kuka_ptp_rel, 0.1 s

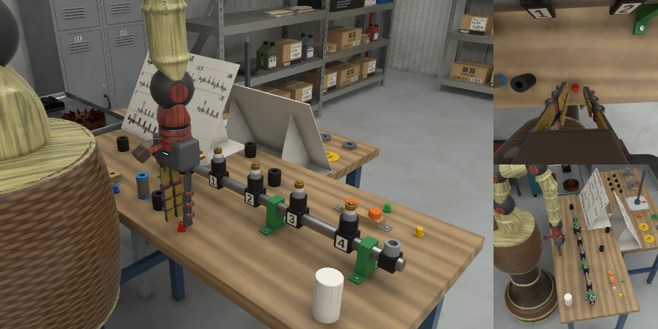R joints 6 8 55 115 0 2 -19, 333 -33 43, -1 0 -100, 21 -98 0, 32. Torso joints 316. Base. Camera -4 -799 558, 50 75 -43, 83 -55 0

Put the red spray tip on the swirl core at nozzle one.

PTP_REL {A1 0.02, A2 0.51, A3 0.31, A4 -0.41, A5 -0.04, A6 -0.43, A7 0.01}
